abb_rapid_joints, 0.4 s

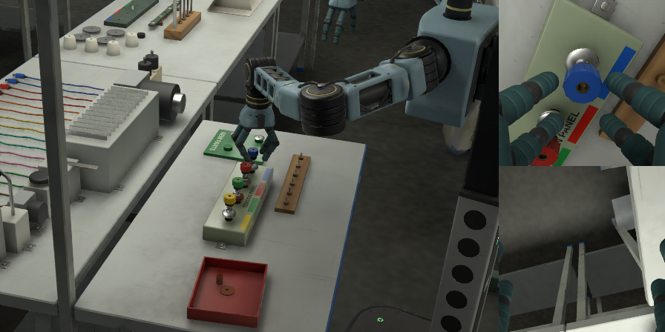R joints 112 55 -94 111 -73 98 148, 426 -205 285, 0 0 -100, 0 100 0, 112, tips 19 -66 131, 19 66 131, -19 66 131, -19 -66 131. L joints 72 71 -81 114 -99 85 -96, 424 302 103, 0 0 -100, -75 -66 0, 34, tips 19 25 131, 19 -25 132, -19 -22 131, -19 23 131. Torso joints 748. Base. Camera -331 1830 981, 40 -79 -47, -88 -48 6
T_ROB_R: MoveAbsJ [112.0,54.6,-93.8,111.3,-72.9,98.5,147.5], vmax, fine, tool0;
T_ROB_R: g_MoveTo 111.7;
T_ROB_R: Set_thumb [18.6,-65.8,131.2];
T_ROB_R: Set_index [18.6,65.7,131.2];
T_ROB_R: Set_middle [-18.6,65.7,131.2];
T_ROB_R: Set_ring [-18.6,-65.7,131.2];
T_ROB_L: MoveAbsJ [72.2,71.1,-81.1,114.0,-98.6,85.1,-95.6], vmax, fine, tool0;
T_ROB_L: g_MoveTo 34.1;
T_ROB_L: Set_thumb [18.9,25.3,131.2];
T_ROB_L: Set_index [18.6,-24.9,131.5];
T_ROB_L: Set_middle [-18.6,-22.5,130.6];
T_ROB_L: Set_ring [-18.6,22.6,130.9];
Set_torso [748.2];
Set_base [0.0,0.0,0.0];

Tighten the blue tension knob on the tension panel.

T_ROB_R: MoveAbsJ [111.8,54.7,-94.0,111.5,-73.2,98.1,147.5], vmax, fine, tool0;
T_ROB_L: MoveAbsJ [70.4,69.4,-79.8,116.1,-99.6,85.6,-27.0], vmax, fine, tool0;
T_ROB_L: g_MoveTo 33.2;
T_ROB_L: Set_thumb [18.9,25.0,131.1];
T_ROB_L: Set_index [18.6,-24.3,131.5];
T_ROB_L: Set_middle [-18.6,-24.5,130.6];
T_ROB_L: Set_ring [-18.6,24.0,131.1];
Set_torso [750.9];
Set_base [-0.1,-0.1,0.0];
